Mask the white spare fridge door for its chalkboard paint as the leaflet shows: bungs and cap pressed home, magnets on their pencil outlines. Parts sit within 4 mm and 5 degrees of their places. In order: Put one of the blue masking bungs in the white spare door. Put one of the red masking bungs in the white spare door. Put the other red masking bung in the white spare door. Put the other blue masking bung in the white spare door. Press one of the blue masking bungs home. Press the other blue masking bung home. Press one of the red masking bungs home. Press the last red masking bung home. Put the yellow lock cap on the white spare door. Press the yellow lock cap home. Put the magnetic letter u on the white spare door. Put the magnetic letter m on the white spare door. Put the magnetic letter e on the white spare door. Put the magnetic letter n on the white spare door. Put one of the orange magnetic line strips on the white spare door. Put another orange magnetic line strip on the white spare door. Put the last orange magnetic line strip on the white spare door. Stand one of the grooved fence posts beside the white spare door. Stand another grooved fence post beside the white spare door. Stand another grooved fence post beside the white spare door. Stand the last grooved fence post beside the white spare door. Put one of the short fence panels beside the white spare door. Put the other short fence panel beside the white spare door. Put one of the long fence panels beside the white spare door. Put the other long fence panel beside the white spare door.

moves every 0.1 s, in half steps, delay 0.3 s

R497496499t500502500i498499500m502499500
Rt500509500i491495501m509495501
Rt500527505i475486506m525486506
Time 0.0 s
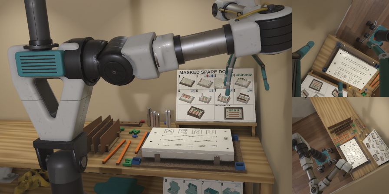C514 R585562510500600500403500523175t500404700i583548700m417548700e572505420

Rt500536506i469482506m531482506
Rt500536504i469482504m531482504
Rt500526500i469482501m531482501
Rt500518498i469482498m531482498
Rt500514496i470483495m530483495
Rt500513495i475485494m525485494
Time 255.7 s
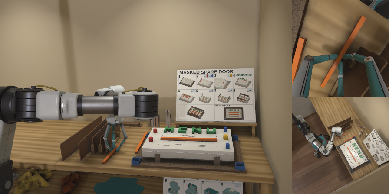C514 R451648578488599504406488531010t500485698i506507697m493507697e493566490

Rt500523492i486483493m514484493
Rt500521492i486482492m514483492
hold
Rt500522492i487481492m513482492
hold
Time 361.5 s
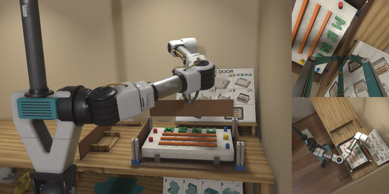C514 R552599600501600500523500597000t500492698i504503698m497503699e547546509

R495512498
R495514498
R498520496501500502500
R499532498
R501542497
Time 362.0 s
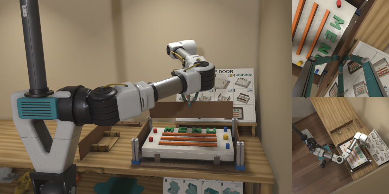C514 R551602601502600501524499597000t500492698i504503698m497503699e547547510

R499556498501500502500e504520498
R498564496e505522491
R499560498
R498550496
R497538499
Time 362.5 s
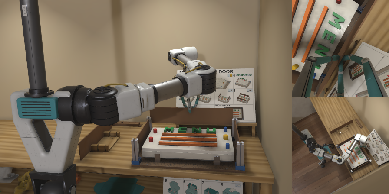C514 R551611601500600501525499597000t500492698i504503698m497503699e548551509

R495532498
R495528498
R497526499
R497516499
hold
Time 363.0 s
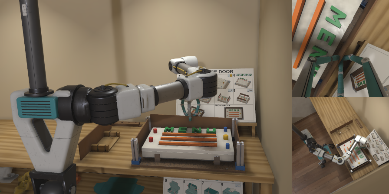C514 R551623601500600501525499597000t500492698i504503698m497503699e549555507

R497498497
hold
hold
hold
hold
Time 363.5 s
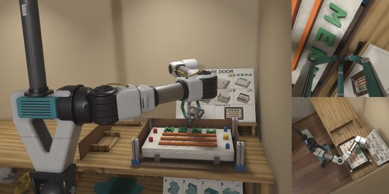C514 R551625601500600501525499597000t500492698i504503698m497503699e549556507

Rt500512495i485491493m515491492
Rt500499500i500500501m500500501
Ri501500500m499500500
Rt500499500i501501500m499501500
Rt500499500i501501499m499501499
Rt500498499i502501499m498501499
Rt500492500i507503500m492504500
R497496499t500493501i507503501m491504501
Rt500496501i506503501m493503501
Rt500500501
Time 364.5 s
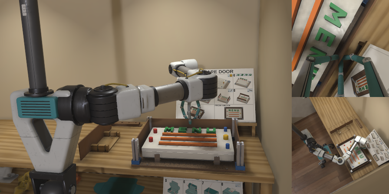C514 R551625601500600501525499597007t500488698i507505698m494505699e549556507

hold
Rm499500500
R497484499
R497460499
R491438499500498500500
R480426498500494500500
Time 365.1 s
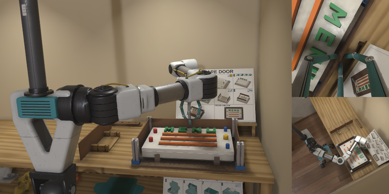C514 R551625601500600501525499597022t500483700i514508699m485509700e549556507

R461434499500488500500e494474511
R439450499500480500500e495480509
R414470501500470500500e494488511
R389490503500460500500e492496516
R372500503498454501500
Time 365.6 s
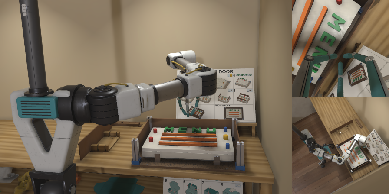C514 R547613601500600501520499598022t500483700i514508699m485509700e548552508

R361506503498452501500
R361508503500450500500
R360506506500450500500e477502540
R361504503500450500500e471496546
R359506504500450500500
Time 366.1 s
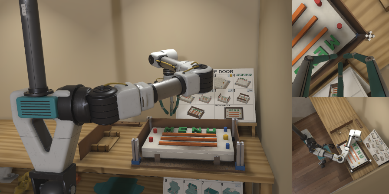C514 R520612602500600501485499599022t500483700i514509699m485509700e545551514

R359506504500450500500
R359508504501450502500
R361506503499450503500e453504560
R361506503498450501500e449498560
R361506503500450500500
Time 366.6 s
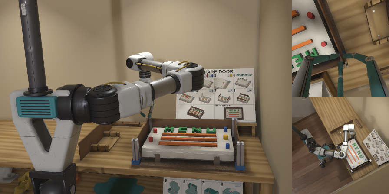C514 R492614603501600501453500588022t500483700i514509699m485509700e539550523

R359506504500450500500
R360508501500450500500
R361508503500450500500
R361506503501452502500e419502561
R363506504501452502500e419500555
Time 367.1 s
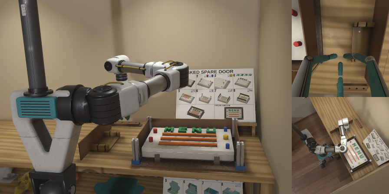C514 R462616604500600500423500564022t500483700i514509699m485509700e527550537

R376506503501456502500
R395506502500462500500
R422510500500472500500
R450518499500482500500
R473520498501490502500
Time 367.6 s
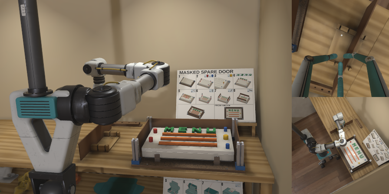C514 R433618605500600500406500533022t500483700i514509699m485509700e509551550

hold
R495504498
hold
hold
hold
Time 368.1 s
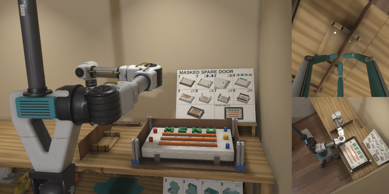C514 R425621606499600500402499522022t500483700i514509699m485509700e501553554

hold
R499498498
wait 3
R497518499501500497500
R497536499
R497548497
R497544499
R498530496
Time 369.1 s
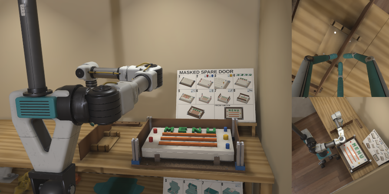C514 R425624606500600500402500522022t500483700i514509699m485509700e501555555

R499514498
hold
hold
hold
Rt500503500i499499501m502498500
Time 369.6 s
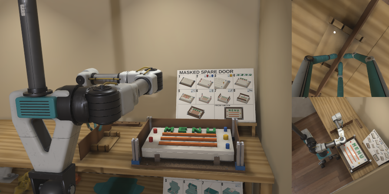C514 R425630606500600500402500522022t500483700i514509699m485509700e501558555

Rt500505500i497498501m504497500
Rt500505500i496498500m504497500
Rt500505500i495497500m505498500
Rt500505500i495497500m505498500
Rt500505500i496497500m505498500
Rt500501500i495497500m504497500
Ri495497500m500499500
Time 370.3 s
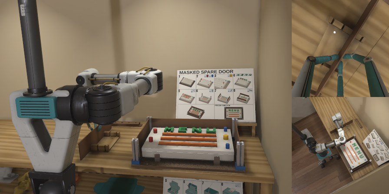C514 R425630606500600500403500522012t500488700i511506700m489506700e501558555

Ri495496499
Rt500512496i490493495m511493495
R497498499t500521491i478487487m524486488
Rt500528487i470481481m532481482
Rt500526488
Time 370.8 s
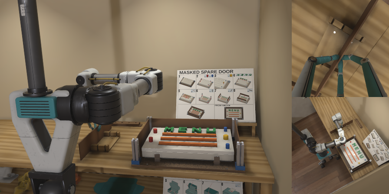C514 R425630606500600500403500522004t500489700i505504700m493505700e501558555

hold
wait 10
R497494499
R497474499
R497446499
R498414496500502500500
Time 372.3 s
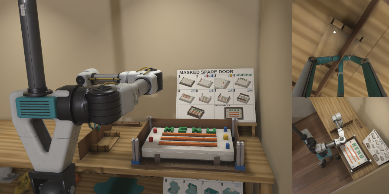C514 R425630606500600500403500522000t500493698i503504699m496504699e501558555

R503392492500504500500
R515382485500508500500
R529386475500514500500e525440481
R549404461499520498500e547446468
R567424447499528498500e564454456
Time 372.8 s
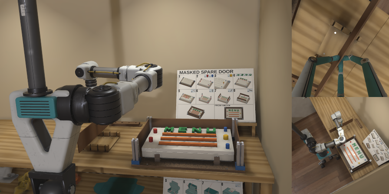C514 R425616605500600500403500524000t500493698i503504699m496504699e502550554

R584448435499534498500
R595466426500540500500
R604482422498544501500
R605490420498546501500
R605494420497546499500
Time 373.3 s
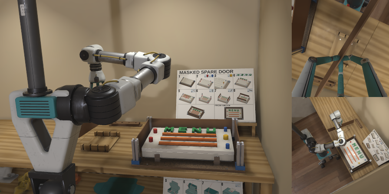C514 R437599597500600501408500539000t500493698i503504699m496504699e512541547

R605494420499544498500
R605494418499544498500e584500394
R605494418499544498500
R605494418497544499500
R605494420498544501500
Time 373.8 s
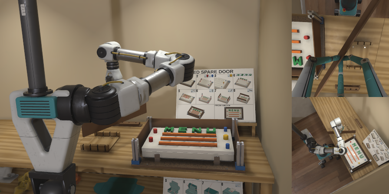C514 R460597580500600501426500567000t500493698i503504699m496504699e534542528

R605492420500546500500
R605492420499546498500
R604492421499546498500
R604494421497544499500
R604494421499544498500
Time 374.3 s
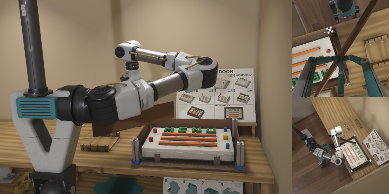C514 R484596563500600501452499588000t500493698i503504699m496504699e550544502

R605494420499544498500
R605494420499544498500
R604494421500546500500
R600494422500544500500
R591494428499540498500
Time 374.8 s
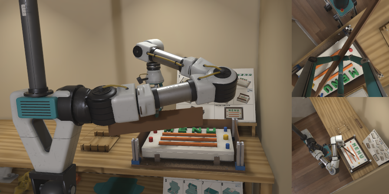C514 R508595545500600501485499599000t500493698i503504699m496504699e557550473

R573496442499532498500
R554502458499524498500
R532516474499514498500
R515524485
R504520494
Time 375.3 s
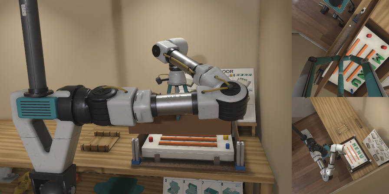C514 R530595529500600501516499599000t500493698i503504699m496504699e556556448

hold
R496500500
hold
hold
hold
